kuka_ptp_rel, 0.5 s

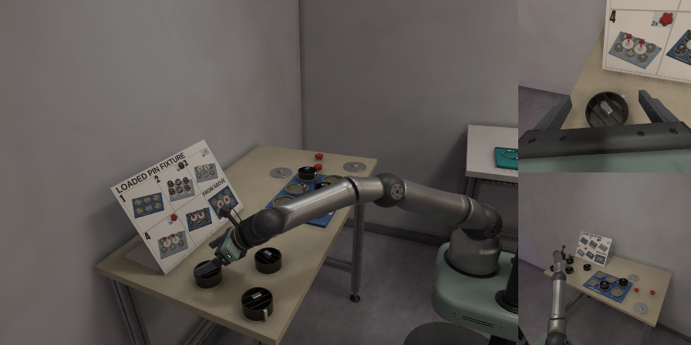R joints -37 57 23 41 -63 44 -123, 708 548 79, 79 24 -56, 29 -96 0, 106. Torso joints 355. Base. Camera 162 1132 699, 47 -77 -43, -87 -48 -8

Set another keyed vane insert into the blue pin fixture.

PTP_REL {A1 0.75, A2 1.30, A3 -0.13, A4 3.69, A5 -4.48, A6 -2.99, A7 5.57}
